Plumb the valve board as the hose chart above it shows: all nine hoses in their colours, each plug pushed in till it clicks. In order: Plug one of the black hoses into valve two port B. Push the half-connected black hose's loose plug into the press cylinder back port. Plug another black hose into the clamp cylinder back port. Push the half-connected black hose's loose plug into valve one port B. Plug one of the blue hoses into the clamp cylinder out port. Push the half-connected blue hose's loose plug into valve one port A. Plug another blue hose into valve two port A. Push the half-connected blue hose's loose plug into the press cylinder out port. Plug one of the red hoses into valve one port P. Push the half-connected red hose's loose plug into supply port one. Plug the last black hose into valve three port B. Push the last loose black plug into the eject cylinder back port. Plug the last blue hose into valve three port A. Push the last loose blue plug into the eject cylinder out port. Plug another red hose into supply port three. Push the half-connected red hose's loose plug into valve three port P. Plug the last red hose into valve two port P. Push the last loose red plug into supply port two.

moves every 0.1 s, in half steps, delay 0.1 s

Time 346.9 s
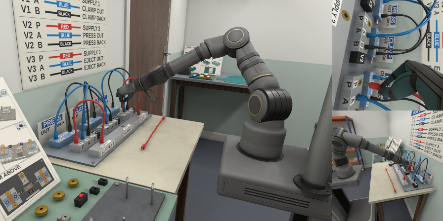C518 R457576507470572562406488468000t513529605i514544606m506537558e564506478

Rm500500499
Rm500500498
hold
R500506500
R498514500m500500499
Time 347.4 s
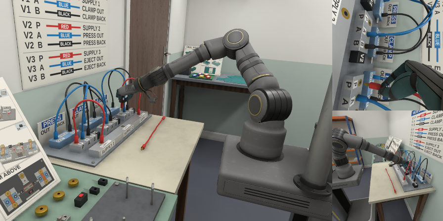C518 R457576507470572562406488468000t513529605i514544606m506537556e565507479

R498520500
R496520502
R494516501
R494512503
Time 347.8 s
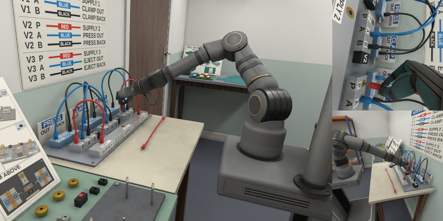C518 R457579507470572562406488468000t513529605i514544606m506537556e564509481

R491508505
R491508507
R493508505
R498508502
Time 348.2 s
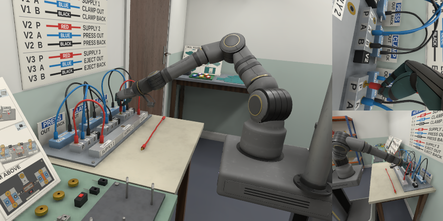C518 R455581508470572562406488468000t513529605i514544606m506537556e563511482

hold
hold
hold
R502508500
R502512500m500500501
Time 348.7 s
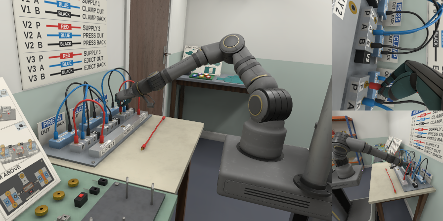C518 R455581508470572562406488468000t512529605i514544606m506537556e563512482

R502516500
R502520500m500500502
R504520500e506522519
R504524498e506522519
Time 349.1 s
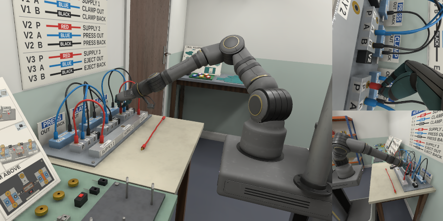C518 R456582508470572563406488468000t512529605i514544606m506537557e563513483

R504526500
R502528500
R502524502t503511497i502488496
Rt503512497i502487495m500500499
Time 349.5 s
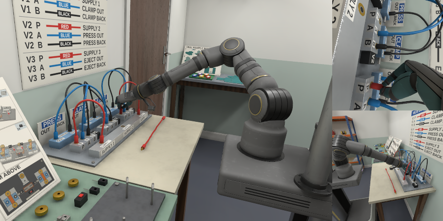C518 R456584507469572563406488468000t510530604i513546606m506537558e564515485

Rt504513496i503485494
hold
Rt505513495i503482493m500500499
Rt505514495i502480492m500500498
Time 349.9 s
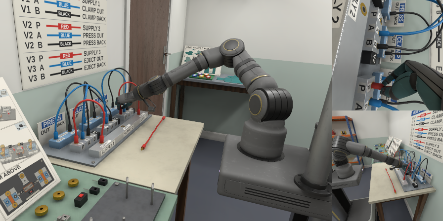C518 R456585507469571563406487468000t509532604i516548607m506537557e564516486

R500512502t505515495i501479492
R500506502t505516494i502478491
R500498504t506517494i504477491m500501499
R502494502t506519493i504477490m500501498
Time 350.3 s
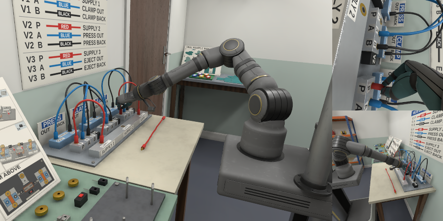C518 R456585507469572563406487468000t509532604i514546606m506537555e564516485

R502494502
R502494502t506519492i504477489
Rt505517493i503480491
R502494500t504506497i501491496m500499504
